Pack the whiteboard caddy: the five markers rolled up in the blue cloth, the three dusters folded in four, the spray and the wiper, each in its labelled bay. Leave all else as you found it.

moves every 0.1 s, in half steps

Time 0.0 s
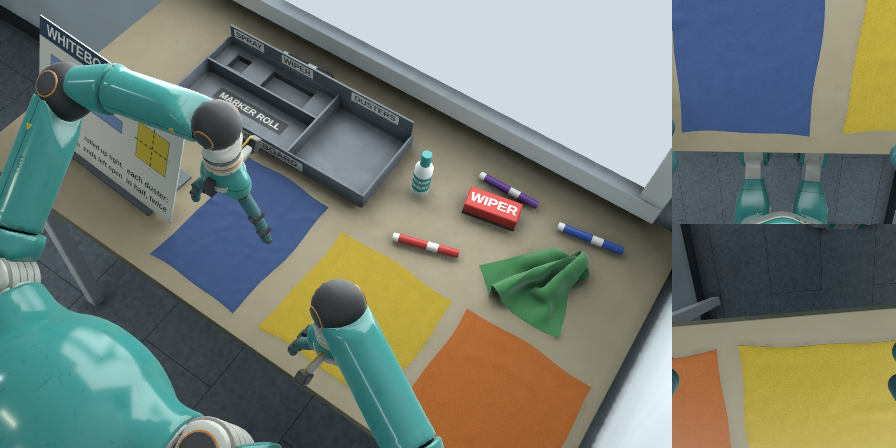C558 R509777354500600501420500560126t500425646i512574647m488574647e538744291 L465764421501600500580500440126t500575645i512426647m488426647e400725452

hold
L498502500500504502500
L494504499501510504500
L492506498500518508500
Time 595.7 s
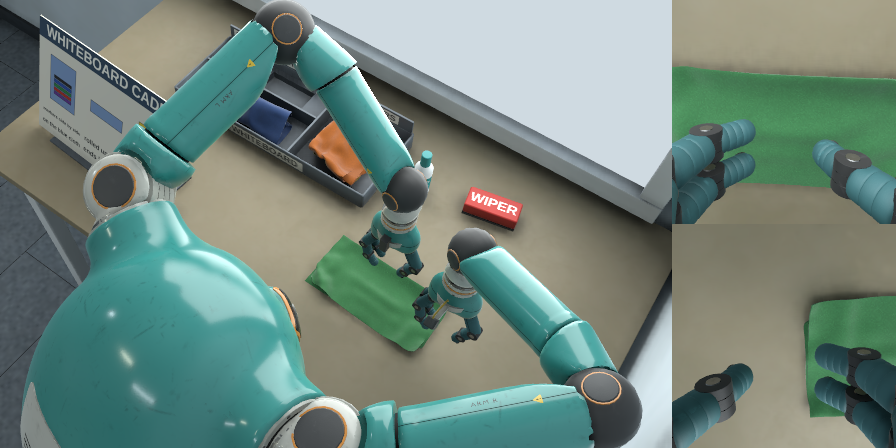C558 R557790380496600495420500560038t500472646i512527647m488527647e585709319 L535793414500600500580500440035t500526646i512475647m488475647e489692452

L502546507
L504546507e515524498
L505542505e513524497
L505534505e511522499
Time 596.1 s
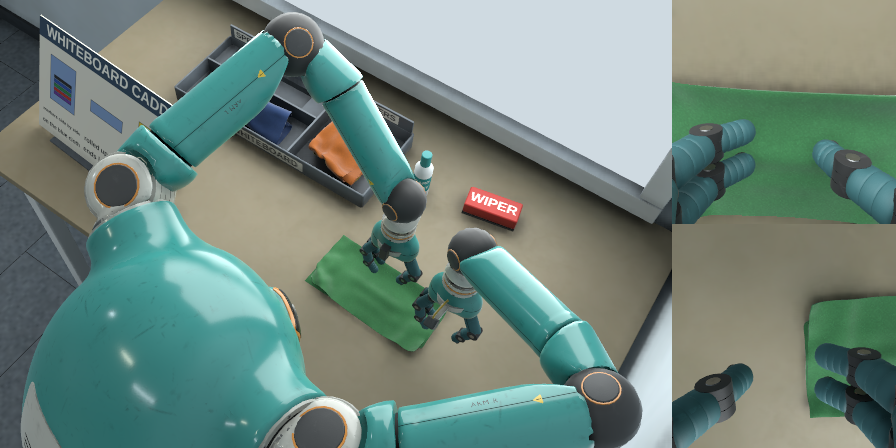C558 R557790380496600495420500560038t500472646i512527647m488527647e585709319 L536803415499600500580501440035t500526646i512475647m488475647e492698452

L507528506e506516501
L505524505e506518501
L502524507e504512501
L503518505
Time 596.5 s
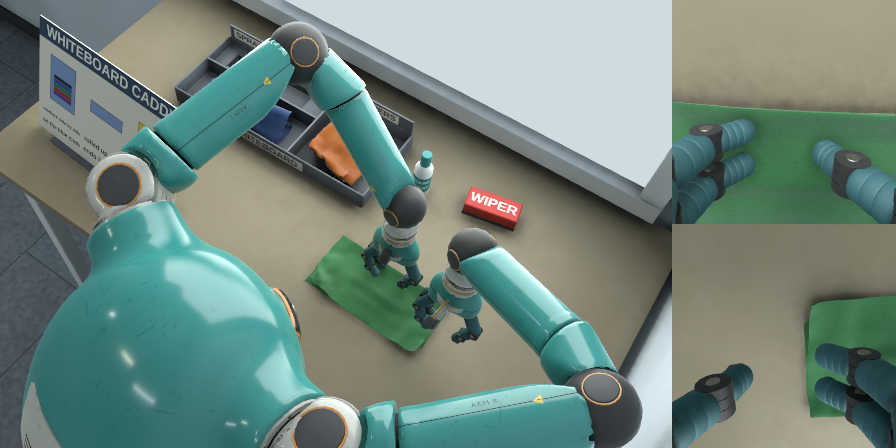C558 R557790380496600495420500560038t500472646i512527647m488527647e585709319 L537809416500600500580500440035t500526646i512475647m488475647e493702452

L501516502
L502510500
L502506500
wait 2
Lt500495500i500505500m500506500
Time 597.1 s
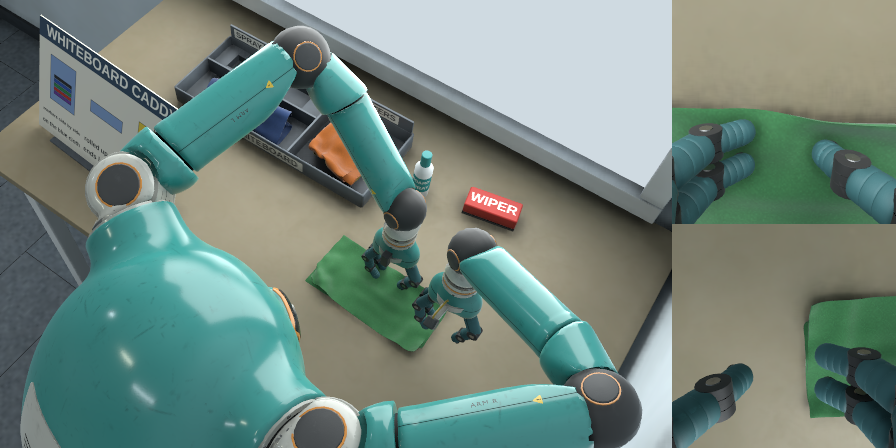C558 R557790380496600495420500560038t500472646i512527647m488527647e585709319 L538811417500600500580500440035t500526645i512474647m488474647e494703451

hold
Lt500495500i500505500
Lt500495500i500505500m500506500
Lt500495500i500505500m500505500
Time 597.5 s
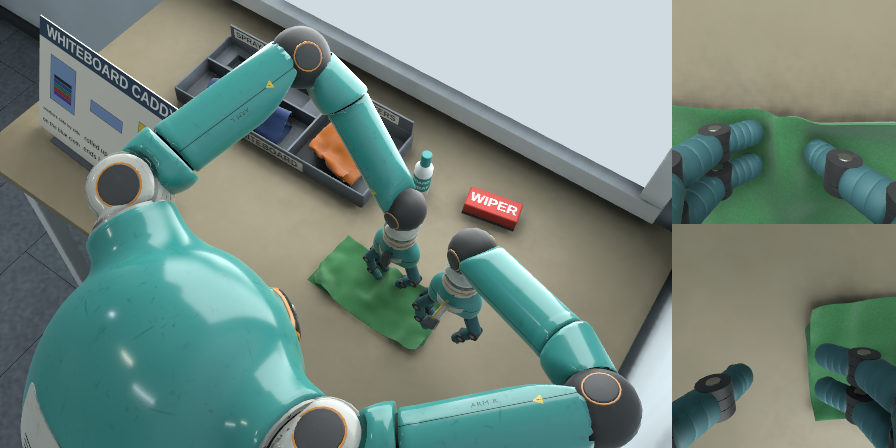C558 R557790380496600495420500560038t500472646i512527647m488527647e585709319 L538811417500600500580500440024t500521645i512480647m488480647e494703451

Lt500495500i500505500m500505500
Lt500495500i500505500m500505500
Lt500496500i500505500m500505500
Lt500496500i500505500m500505500
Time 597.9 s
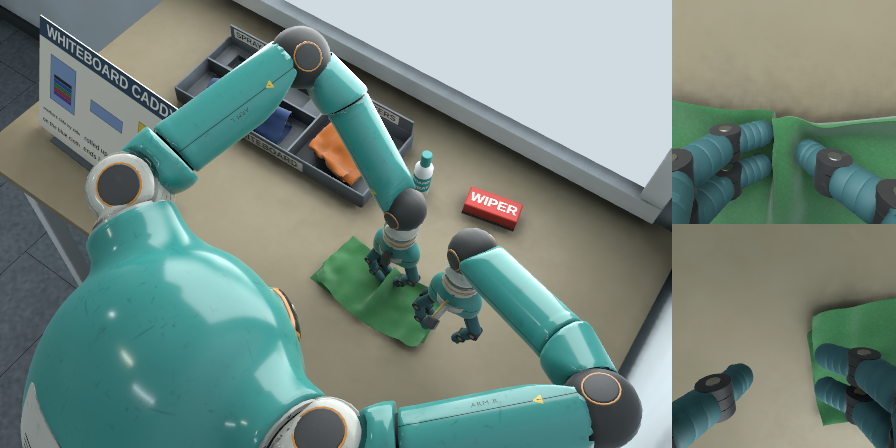C558 R557790380496600495420500560038t500472646i512527647m488527647e585709319 L538811417500600500580500440012t500515645i512486646m488486647e494703451

Lt500496500i500505500m500505500
Lt500496500i500505500m500505500
Lt500496500i500505500m500505500
Lt500495500i500505500m500505500
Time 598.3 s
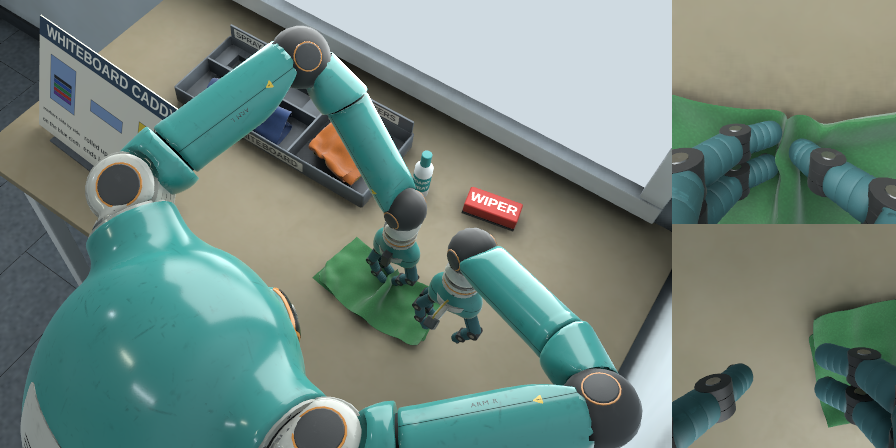C558 R557790380496600495420500560038t500472646i512527647m488527647e585709319 L538811417500600500580500440004t500512646i512491647m488490647e494703451

Lt500495500i500505500m500506500
Lt500500499i500505500m500507500
L498506501500500500500t500500499i500506500m500502499
Lt500496499i500502499m500504498
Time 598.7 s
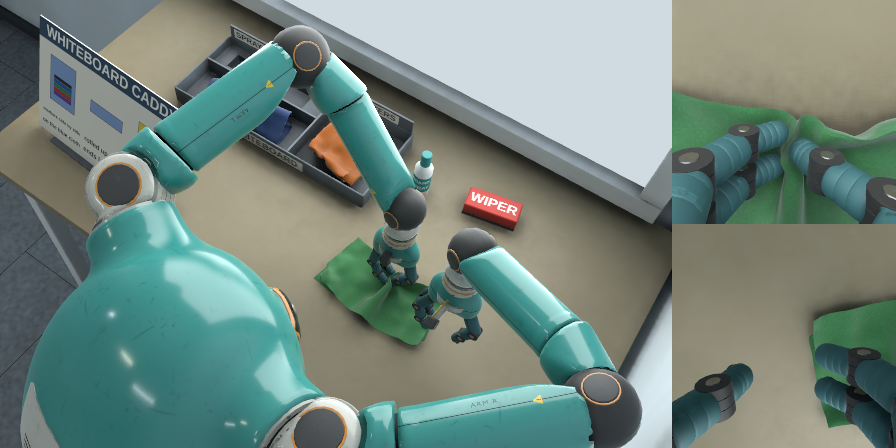C558 R557790380496600495420500560038t500472646i512527647m488527647e585709319 L538810417500600500580500440001t500512646i512495647m488493648e494703452

Lt500486495i500508496m500509496
Lt500477489i500514492m500517492
Lt500472483i500520488m500522488
Lt500472484
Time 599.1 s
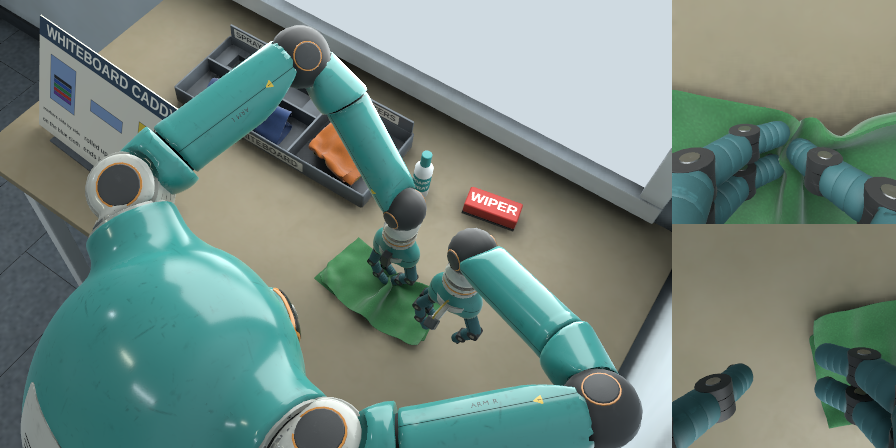C558 R557790380496600495420500560038t500472646i512527647m488527647e585709319 L538811417500600500580500440000t500510646i512495647m488494647e494703452

Li500520489m500521489
hold
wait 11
R493500504502500499500 L498504500498500501500
R484502508507500496500
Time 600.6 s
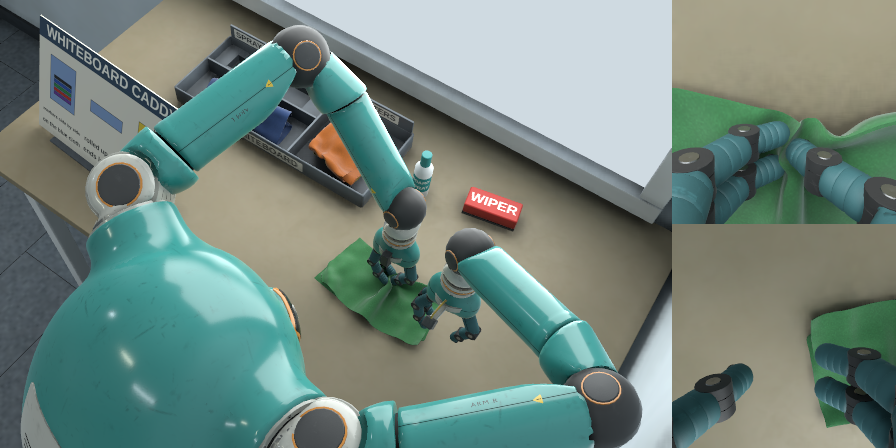C558 R556790381496600496420500559038t500472646i512527647m488527647e585709319 L538811417500600499580499440000t500510646i512495647m488494647e494703452

R474502512512500495500 L500504502497500503500
R469502517516500494500 L500504500495500505500
R466504520516500494500e496494517 L500502500495500505500
R462506520516500494500e497500520 L500502500495500505500
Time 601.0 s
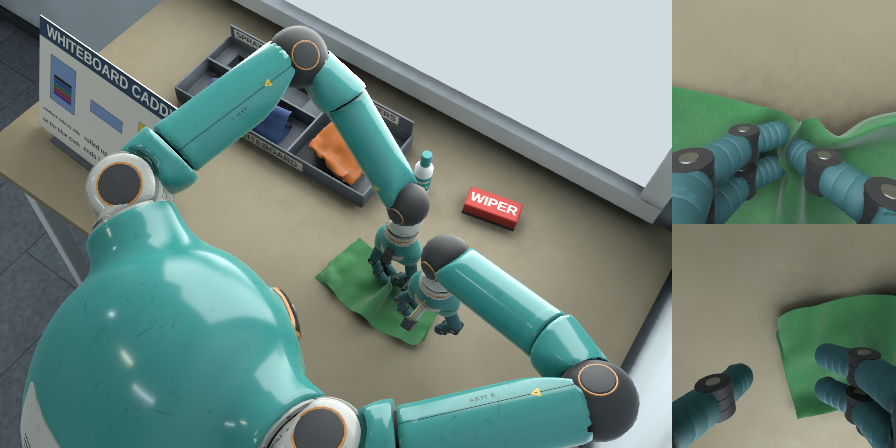C558 R549791385502600507420497559038t500472646i512527647m488527647e585709321 L538810417497600496580500440000t500509645i512495647m488494646e493705453

R462506521514500495500e495504528 L500502500492500506500
R462510521511500497500 L498502500492500506500
R461508525511498497500 L500502500495500505500
R459512525511498497500 L500500502495500505500t500475485
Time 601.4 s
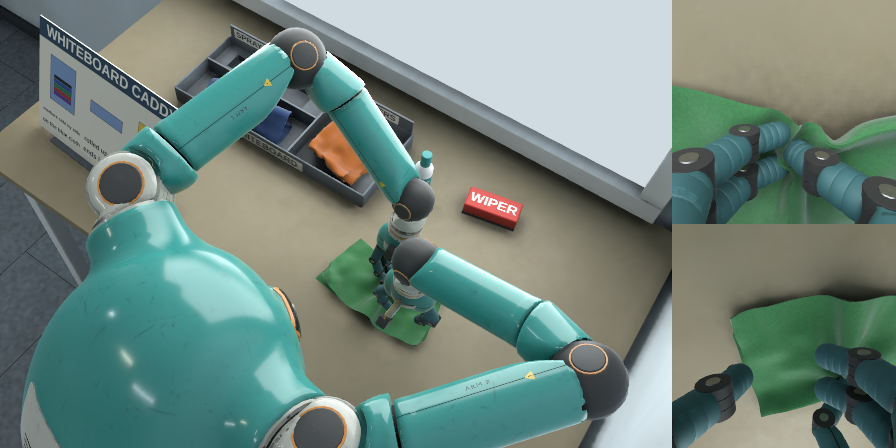C558 R540793390505599516419494559038t500472646i512527647m488527647e584710328 L538810417493599492580500440000t500508645i512496646m488495646e493707455

R459510525511500497500 L500500500493500504500
R461512523511500497500 L500500500493500504500
R466514520511498497500 L500500502495500505500
R469514519511498497500 L500500500495500505500
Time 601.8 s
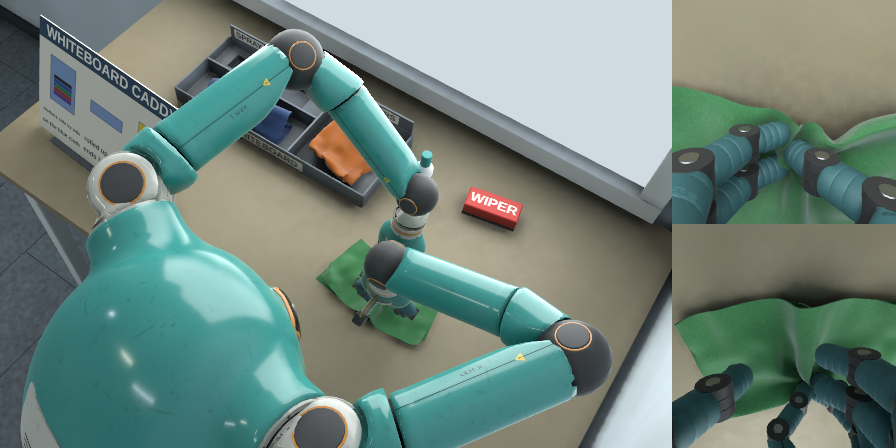C558 R532796395507597524419492558038t500472646i512527647m488527647e582714336 L538810417490599487580500440000t500508645i512496646m488495646e492709456

R473516516507500498500 L502500500495500505500
R480518516502500499500 L500500500495500505500
R482522514 L500500500493500502500
R485524513e489514526 L502500500493500502500
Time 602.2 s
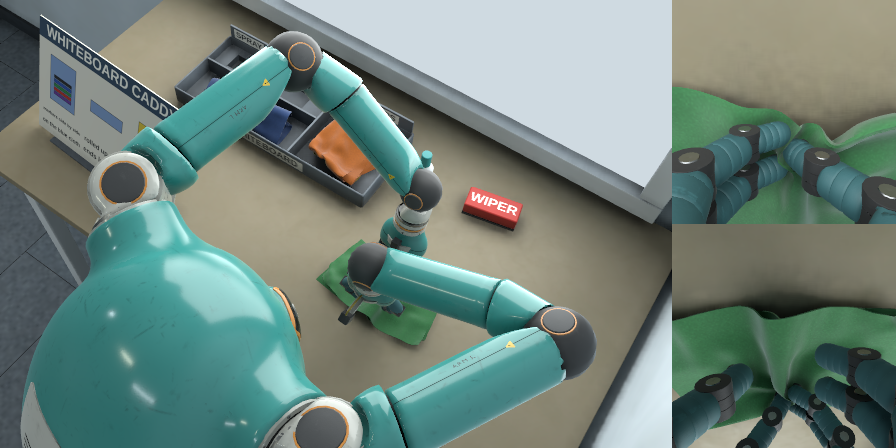C558 R527800399508596526418492557038t500472646i512527647m488527647e579718343 L538810417488598482580499440000t500508645i512496646m488495646e491712457

R489520510 L500500500495500503500
R494512507 L500502500497500503500
R498506501
hold
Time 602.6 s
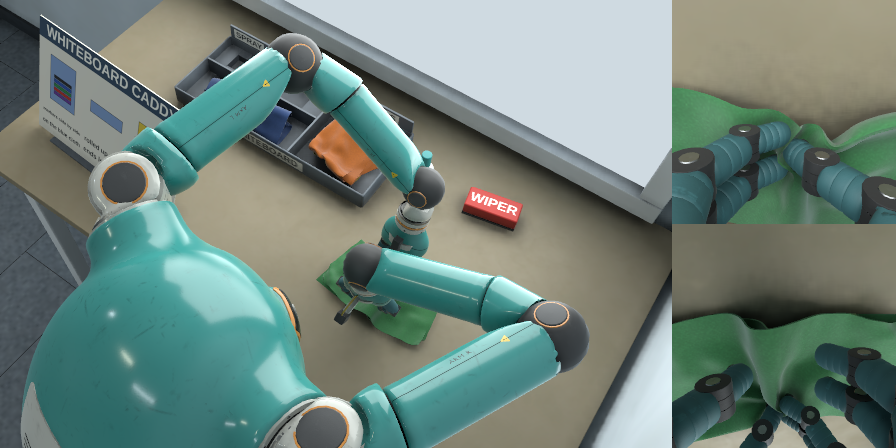C558 R526802400508596526419492557038t500472646i512527647m488527647e578720346 L538810417486597481580500440000t500508645i512496646m488495646e491713458

hold
hold
R502506500
R502514500
R504520501
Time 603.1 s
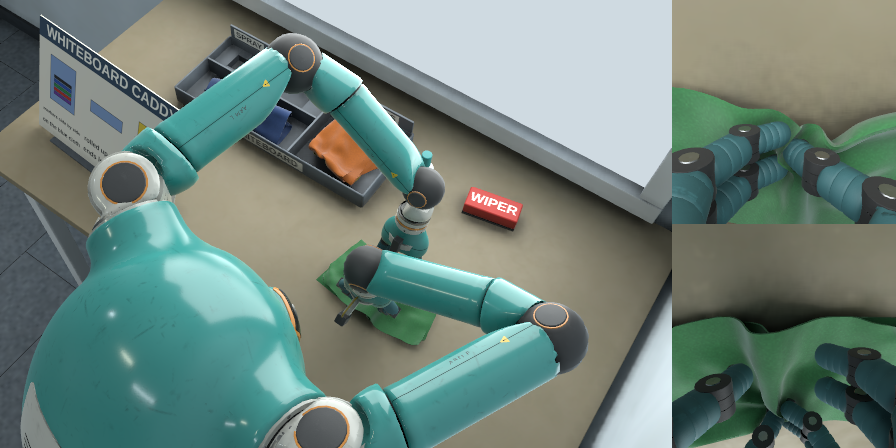C558 R527804400508596526419491557038t500472646i512527647m488527647e578721346 L538810417486597481580500440000t500508645i512496646m488495646e491713458

R503522503
R504522501
R502518500
R501518502
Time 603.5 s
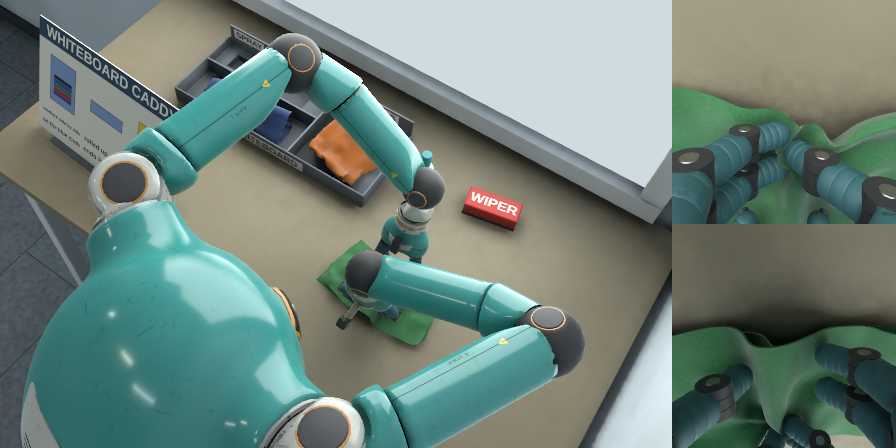C558 R527809400508596526419492557038t500472646i512527647m488527647e578724346 L538810417486597481580500440000t500508645i512496646m488495646e491713458

R500516502
R500512500
R500508500 L500500500
hold
Rt500499500
hold
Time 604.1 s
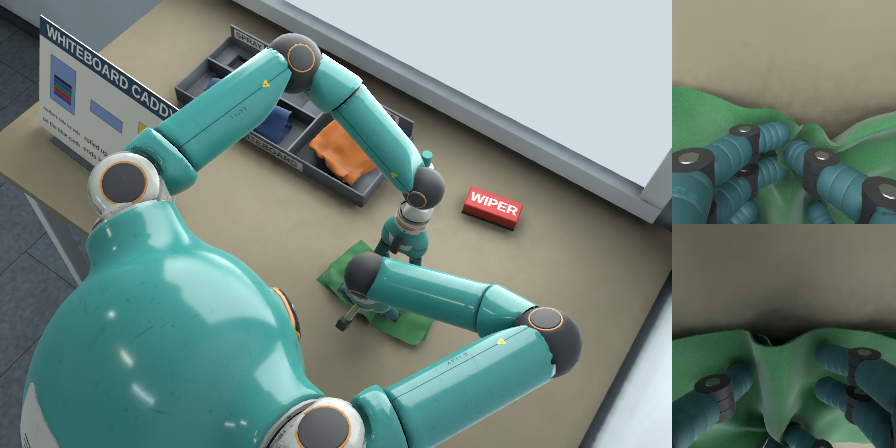C558 R527810400509596526419492557038t500472645i512527647m488527647e578726347 L538810417486597481580500440000t500508645i512496646m488495646e491713458

hold
Rt500504500i500495500m500495500
hold
Ri500495500m500495500
Rt500504500i500495500m500495500
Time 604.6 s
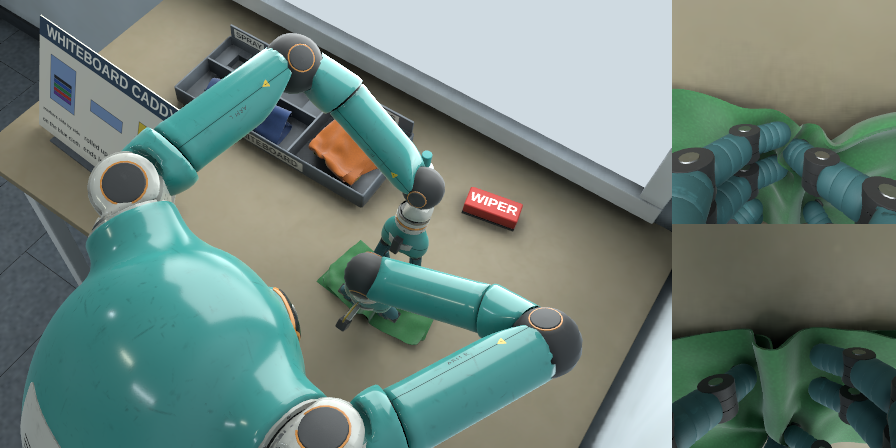C558 R527810401508596526419492557031t500475645i512523647m488522647e578726347 L538810417486597481580500440000t500508645i512496646m488495646e491713458

Rt500504500i500495500m500495500
Rt500504500i500495500m500495500
Rt500504500i500495500m500495500
Rt500504500m500495500
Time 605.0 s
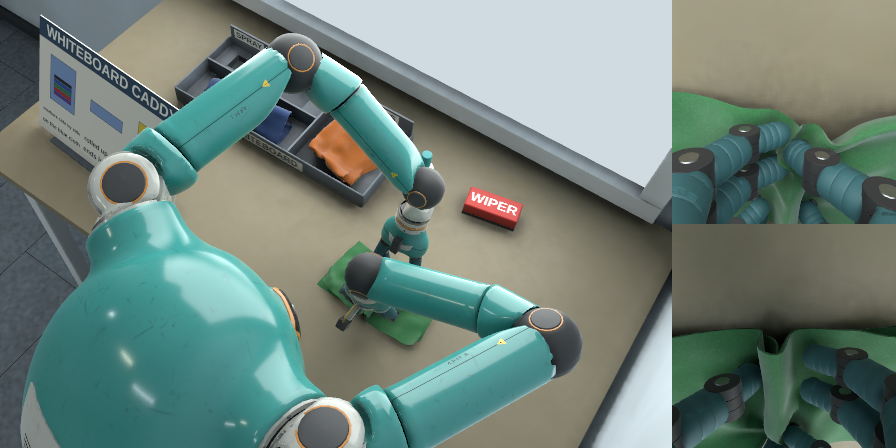C558 R527810401508596526419491557022t500479645i512519646m488517647e578726346 L538810417486597481580500440000t500508645i512496646m488495646e491713458

Rt500504500i500496500m500495500
Rt500504500i500496500m500495500
Rt500504501m500495500
Rt500504500i500497501m500495500
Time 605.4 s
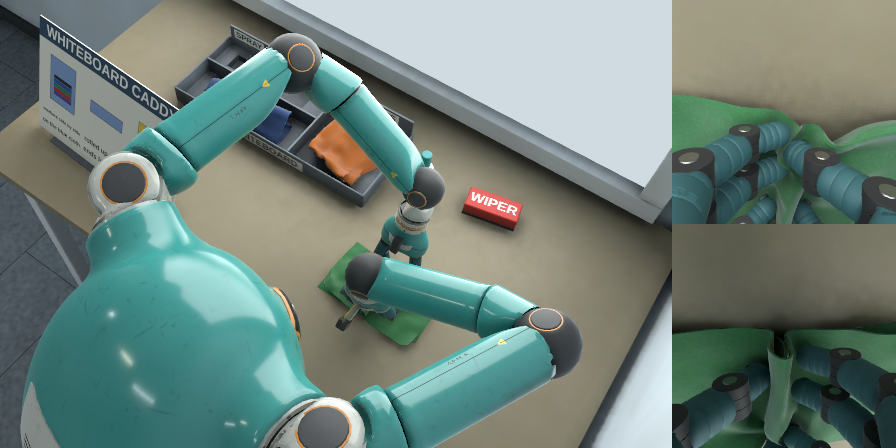C558 R527810401508596526419491557012t500484645i512515646m488511647e578726346 L538810417486597481580500440000t500508645i512496646m488496646e491713458

Rt500505500i500497501m500495500
Rt500505500i500497501m500495500
Rt500505500i500496501m500495500
Rt500505500i500496501m500494500
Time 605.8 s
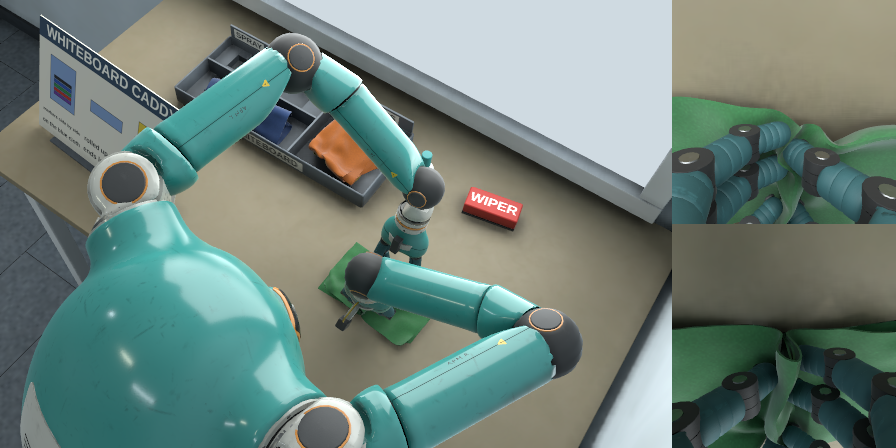C558 R527810401508596526419491557004t500488646i512512646m488506647e578726346 L538810417486597481580500440000t500508645i512496646m488496646e491713458

Rt500506499i500501500m500494499
Rt500507499
Rt500507497i500495499m500493497
Rt500516492i500487496m500485493
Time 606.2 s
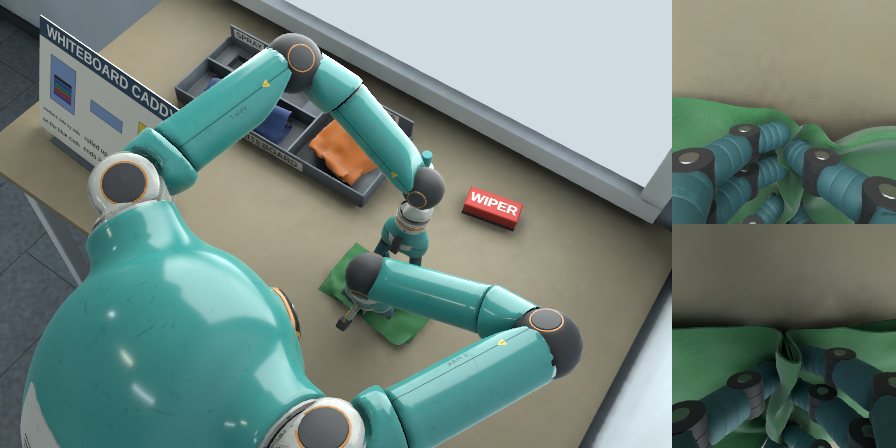C558 R527810401508596526419491557002t500490646i512512646m488506648e578726346 L538810417486597481580500440000t500508645i512496646m488495646e491713458

Rt500525485i500479491m500478487
Rt500527484i500479491m500476487
Rt500526484
Rt500525485
Ri500483492
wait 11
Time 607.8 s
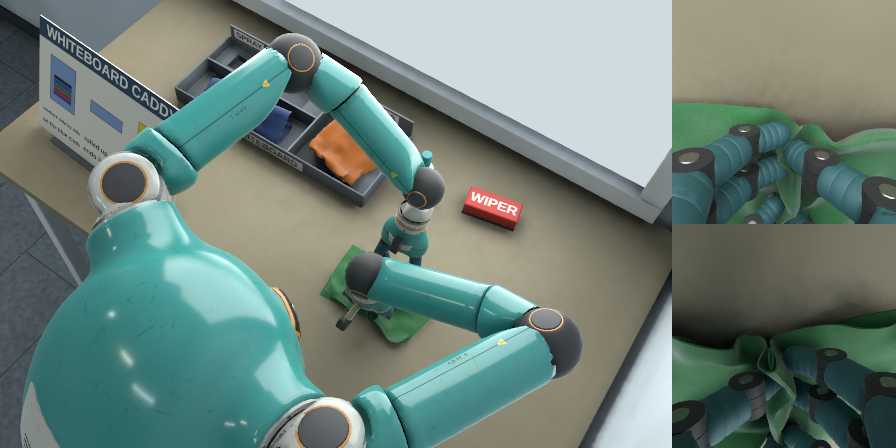C558 R527810401508596526419491557000t500492645i512508645m488505648e578726346 L538810417486597481580500440000t500508645i512496646m488495646e491713458

R500502498499500498500 L500496500500498500500
R500494498499498496500 L500490500502496499500
R500484498499496494500m500477487 L500480502502494499500
R500474500498494491500t500522487i500486493m500479488 L500472502502492499500
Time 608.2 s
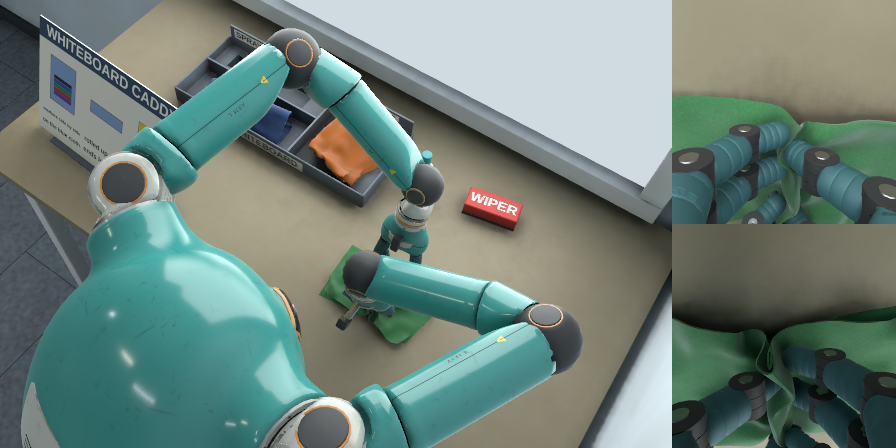C558 R528808400511596526417494556000t500492645i512507645m488505648e578725347 L538807417487597482582500443000t500508645i512496646m488495646e490711458

R500470502498494491500t500517491i500490496m500483492 L501468502505492497500
R500468502498494493500t500511494i500495498m500488494 L501466502505492497500
R502466500499492494500 L499466504502490499500
R503462503499490496500e499462498 L500462508502488499500
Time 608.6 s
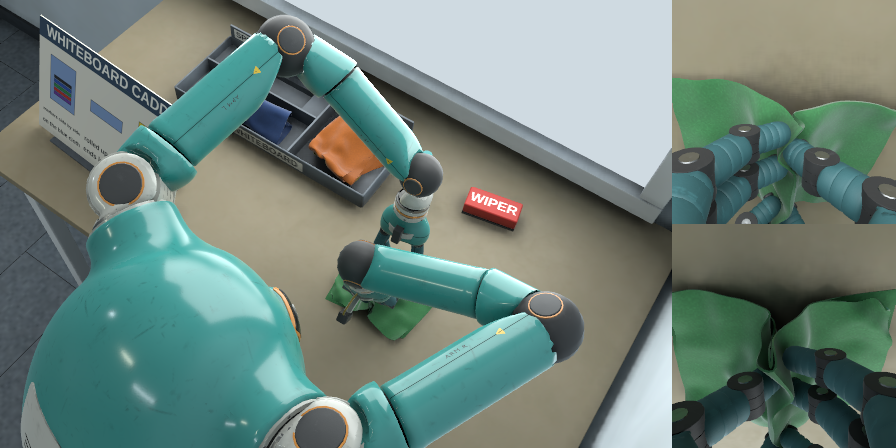C558 R528801401515596526414499551000t500491645i512507645m488505648e577719349 L538799418490598484586500449000t500508645i512496646m488495646e488705458

R502458507500488498500i500494498e497460495 L497458512504488499500
R502456509502486499500t500512495 L497456514504486499500
R501454511502486499500 L496454517502486499500
R502450515500486498500e498480493 L495450521502486499500e471462507
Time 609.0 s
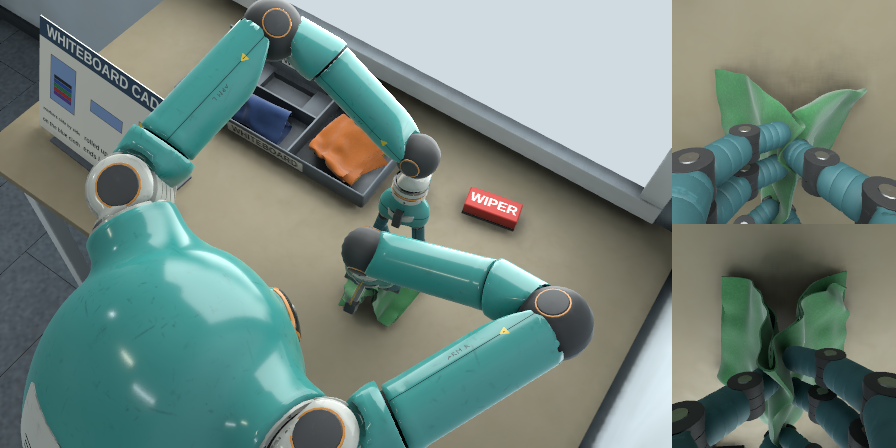C558 R528790403513595529409500541000t500491645i512508645m488505648e577710347 L537789421493599485591500458000t500508645i512496646m488495646e483697460

R502448519500486500500e497462489 L492448525502486499500e470462505
R502448519502486500500 L491448527502486499500e469466507
R502454517502490499500 L494454523502488499500
R501468511500492500500t500513494i500493497m500486494 L496470517502492500500
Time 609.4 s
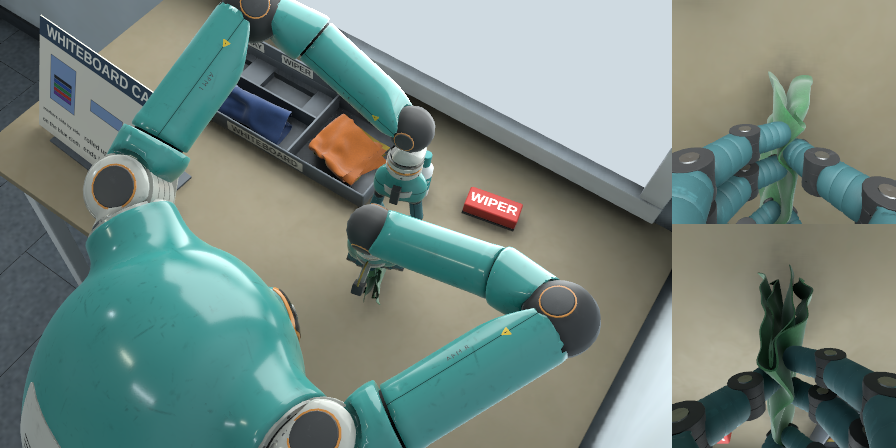C558 R529780407511595531406500533000t500491645i512508646m488505648e576703344 L535778426496599486594499467000t500508645i512496646m488495646e477690461

R503482505 L500484510
Rt500516492i500491496m500484492 L501494504
Rt500518490i500489495m500482491
Rt500521489i500487494m500480490
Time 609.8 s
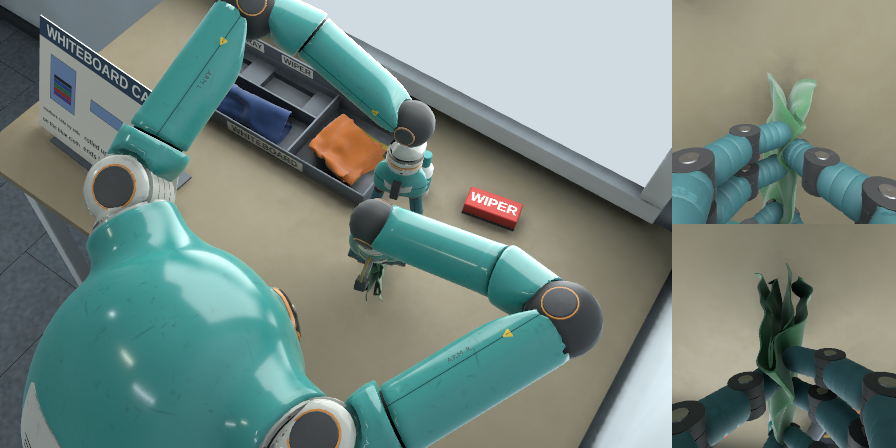C558 R529778408510595531405500532000t500492645i512507645m488505648e576702344 L535777427496599487595500468000t500508645i512496646m488495646e475689462

Rt500523487i500485493m500478488
Rt500525485i500484492m500477487
hold
hold
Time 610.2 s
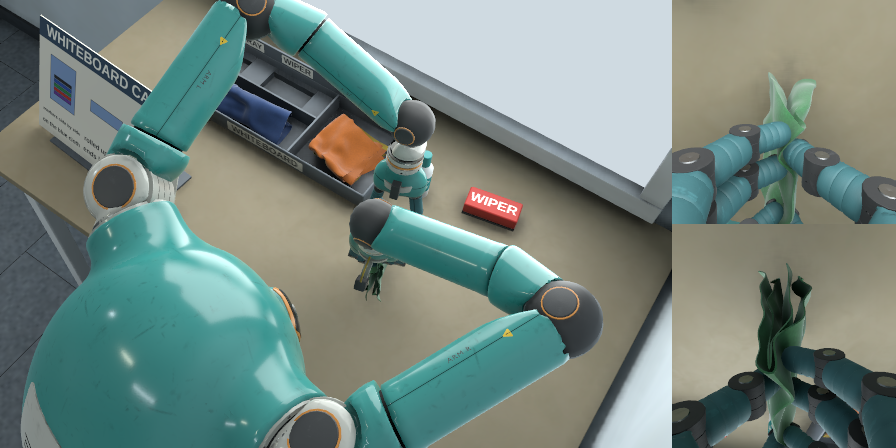C558 R529778408510595531405500532000t500492645i512507645m488505648e576702344 L535777427496599487595500468000t500508645i512496646m488495646e475689462

hold
hold
hold
hold
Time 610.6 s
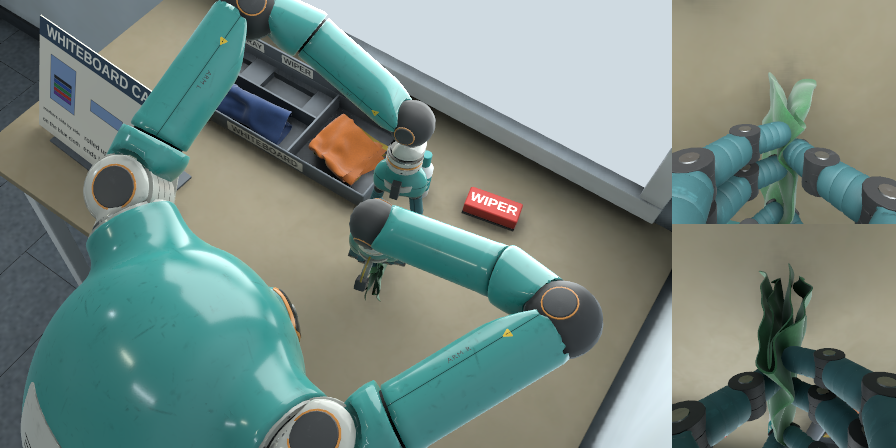C558 R529778408510595531405500532000t500492645i512507645m488505648e576702344 L535777427496599487595500468000t500508645i512496646m488495646e475689462

hold
hold
hold
R498500500 L500500502500498500500
R497498505500494498500 L494496509500492498500
